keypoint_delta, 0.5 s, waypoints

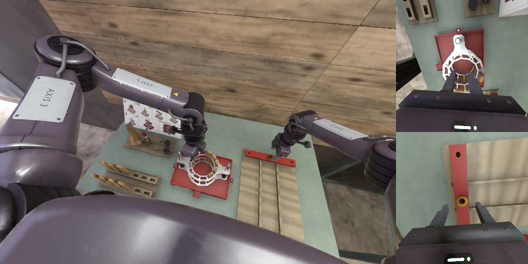R 417 704 353, 0 100 0, -25 0 -97, 66. L -15 574 285, 1 100 1, 45 -1 89, 30. Base. Camera 788, 0 82 58, 100 0 0

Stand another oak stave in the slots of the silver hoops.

R499499500501500501501500501 L313515437494500502504499497 B500500500
